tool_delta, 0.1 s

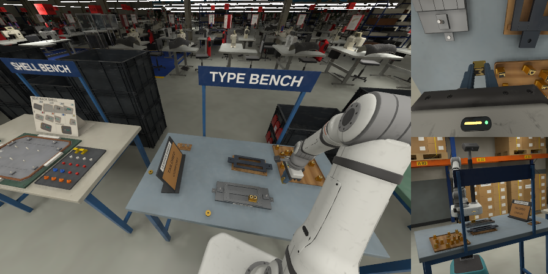R 422 656 397, 1 100 0, 13 -1 99, 19. Base. Head 23 42. Camera 753, 0 67 74, 100 0 0

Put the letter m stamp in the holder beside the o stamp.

R558474500501501501481 B500500500
